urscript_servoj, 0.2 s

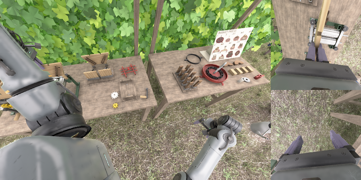R joints 39 -7 -7 62 -5 -102 15, 628 -132 62, 0 0 -100, 0 100 0, 94. L joints 2 137 -116 88 24 49 -112, -99 768 293, 0 0 -100, -36 -93 0, 12. Torso joints 478. Base. Head 57 60. Camera 196 56 744, 27 42 -87, 84 -54 0
servoj([0.6764, -0.1237, -0.1228, 1.0895, -0.0929, -1.7758, 0.2641]) # right
rq_move(0) # right
servoj([0.0290, 2.3971, -2.0182, 1.5425, 0.4166, 0.8540, -1.9546]) # left
rq_move(224) # left
set_torso([0.478])
set_base([0.000, 0.000, 0.0000])
set_head([0.9994, 1.0512])

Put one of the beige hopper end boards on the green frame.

servoj([0.0301, 2.3885, -2.0178, 1.5431, 0.4150, 0.8444, -1.9552]) # left
rq_move(254) # left
set_base([0.000, 0.000, -0.0004])
set_head([0.9984, 1.0511])
